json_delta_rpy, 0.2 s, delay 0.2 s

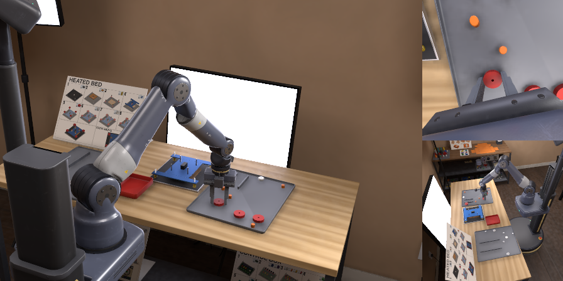R 504 -216 20, 0 0 -100, 24 -97 0, 39. Base. Camera -966 -744 976, 85 33 -42, 37 -93 3

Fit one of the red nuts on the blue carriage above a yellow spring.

{"arm": {"position": {"x": 0.8, "y": 0.7, "z": 20.7}, "grip": 0.00}}
